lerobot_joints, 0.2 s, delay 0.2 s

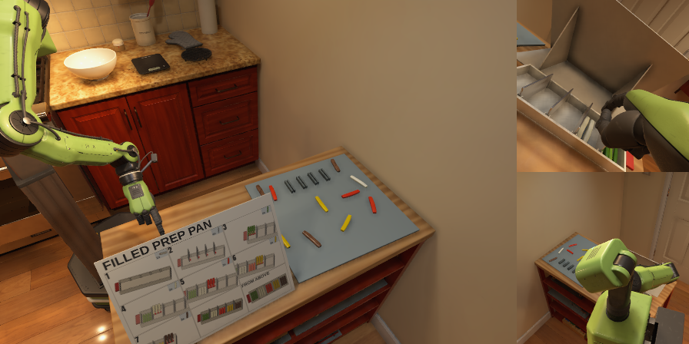R joints -53 50 106 -81 140, 76 -527 88, -6 -16 -98, -29 -94 17, 0, tips 33 78 95, 29 110 121, 5 40 64, -10 37 59. Torso joints 901. Base. Camera -71 -1150 830, 50 52 -69, 71 -70 -1
{"j1.pos": -53.4, "j2.pos": 49.9, "j3.pos": 105.5, "j4.pos": -81.0, "j5.pos": 140.2, "grip.pos": 0, "thumb_x.pos": 32.7, "thumb_y.pos": 77.9, "thumb_z.pos": 94.9, "index_x.pos": 29.2, "index_y.pos": 109.9, "index_z.pos": 120.8, "middle_x.pos": 5.4, "middle_y.pos": 40.0, "middle_z.pos": 64.2, "ring_x.pos": -10.0, "ring_y.pos": 37.3, "ring_z.pos": 58.9, "t1.pos": 901.0, "forward.pos": 0.0, "left.pos": 0.0, "turn_left.pos": 0.0}

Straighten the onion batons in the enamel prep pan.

{"j1.pos": -56.9, "j2.pos": 51.3, "j3.pos": 107.1, "j4.pos": -78.3, "j5.pos": 143.7, "grip.pos": 0, "thumb_x.pos": 33.2, "thumb_y.pos": 78.3, "thumb_z.pos": 94.5, "index_x.pos": 29.5, "index_y.pos": 110.5, "index_z.pos": 121.2, "middle_x.pos": 5.4, "middle_y.pos": 40.1, "middle_z.pos": 64.4, "ring_x.pos": -10.0, "ring_y.pos": 37.4, "ring_z.pos": 58.8, "t1.pos": 901.0, "forward.pos": 0.0, "left.pos": 0.0, "turn_left.pos": 0.0}
